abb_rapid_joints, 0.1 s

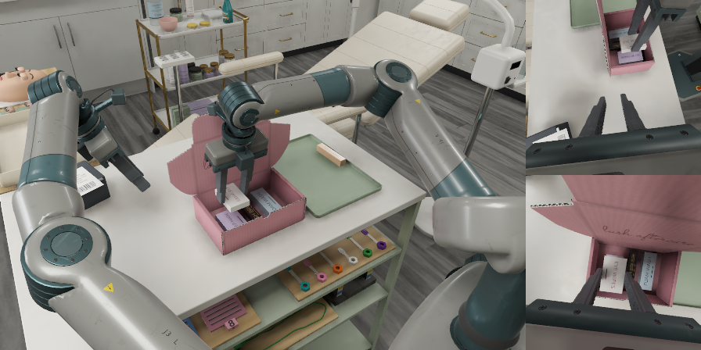R joints 116 24 -96 97 -78 90 -96, 625 -84 979, 20 -4 -98, -21 -98 0, 50. L joints 110 15 -94 44 126 -96 -68, 748 79 1036, -9 -42 -91, -98 21 0, 34. Torso joints 525. Base. Camera 45 390 1597, 57 -56 -60, -70 -71 1
T_ROB_R: MoveAbsJ [115.9,24.1,-96.4,97.3,-78.2,90.0,-95.9], vmax, fine, tool0;
T_ROB_R: g_MoveTo 50.3;
T_ROB_L: MoveAbsJ [110.0,15.1,-94.0,43.9,126.4,-95.7,-68.1], vmax, fine, tool0;
T_ROB_L: g_MoveTo 33.8;
Set_torso [524.7];
Set_base [0.0,0.0,0.0];

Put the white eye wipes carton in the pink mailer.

T_ROB_R: MoveAbsJ [114.7,24.4,-97.2,98.8,-79.5,88.7,-94.8], vmax, fine, tool0;
T_ROB_R: g_MoveTo 42.7;
T_ROB_L: MoveAbsJ [110.0,15.0,-94.0,43.8,126.4,-95.8,-68.1], vmax, fine, tool0;
Set_base [0.1,0.1,0.0];
